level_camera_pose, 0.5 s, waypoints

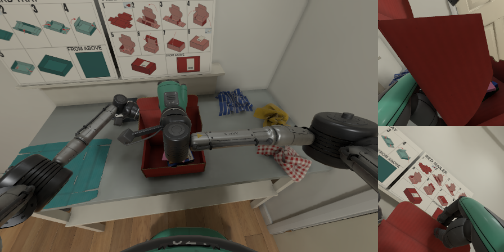R -68 287 371, -10 68 73, -10 -73 67, 0, tips 15 38 124, 21 53 125, 5 52 126, -12 53 122, -27 54 109. L -105 506 393, 36 91 -22, -93 34 -12, 47, tips 15 -5 124, 15 -89 126, 6 -44 74, -10 -40 66, -21 -39 60. Base. Head 0 45. Camera 1363, 0 75 66, 100 0 0
R483572343490568573490427567000t500500500i500500500m500500500r500500500l500500500 L474627348536591478407534488047t500500500i500500500m500500500r500500500l500500500 B500500500 E500500

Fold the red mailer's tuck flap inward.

R484577336487539591495408539000t503523490i499488495m500492496r501495498l500497500 Ll500501499
